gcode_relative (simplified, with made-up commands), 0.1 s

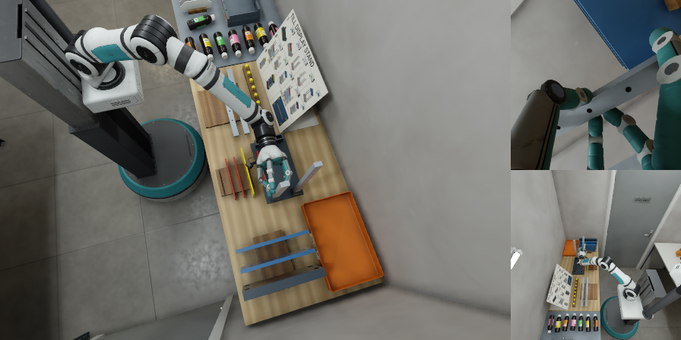R 579 -615 222, -3 -100 -7, 100 -4 6, 20, tips 0 -20 146, 89 -29 145, 10 14 144, -10 13 145, -89 -29 145. Base. Camera 426 -776 1026, 11 29 -95, 96 -26 3

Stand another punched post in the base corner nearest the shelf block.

G91 G1 X3.7 Y3.8 Z-1.5 A-1.1 B0.4 C-0.1 S4.5
